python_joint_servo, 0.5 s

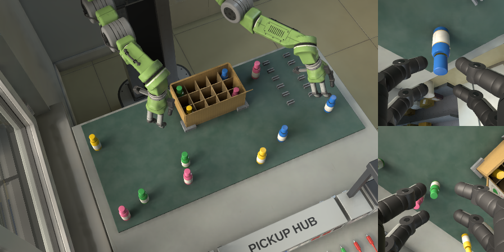R joints -7 15 67 35 108 161 -17, 583 -133 307, 0 -1 -100, -69 73 0, 31, tips 19 -23 146, 18 23 147, -18 23 147, -18 -23 147. L joints 27 28 17 52 147 82 86, 648 524 144, 35 35 -87, -70 71 0, 30, tips 18 23 146, 18 -23 146, -18 -23 147, -18 23 147. Torso joints 815. Base. Camera 1333 -285 1647, -45 15 -88, 39 92 -4
right.servo_j([-0.129, 0.267, 1.166, 0.616, 1.892, 2.805, -0.303])
right.gripper.move(0.031)
right.move_thumb(0.019, -0.023, 0.146)
right.move_index(0.018, 0.023, 0.147)
right.move_middle(-0.018, 0.023, 0.147)
right.move_ring(-0.018, -0.023, 0.147)
left.servo_j([0.464, 0.495, 0.300, 0.904, 2.568, 1.423, 1.502])
left.gripper.move(0.030)
left.move_thumb(0.018, 0.023, 0.146)
left.move_index(0.018, -0.023, 0.146)
left.move_middle(-0.018, -0.023, 0.147)
left.move_ring(-0.018, 0.023, 0.147)
torso.move(0.815)
base.move(0.000, 0.000, 0.000)

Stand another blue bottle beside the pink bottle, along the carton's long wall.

right.servo_j([-0.129, 0.267, 1.167, 0.616, 1.892, 2.805, -0.304])
right.move_index(0.018, 0.023, 0.146)
right.move_middle(-0.018, 0.022, 0.147)
right.move_ring(-0.018, -0.022, 0.147)
left.servo_j([0.473, 0.655, 0.132, 0.716, 2.637, 1.176, 1.618])
left.move_index(0.018, -0.022, 0.146)
left.move_middle(-0.018, -0.024, 0.147)
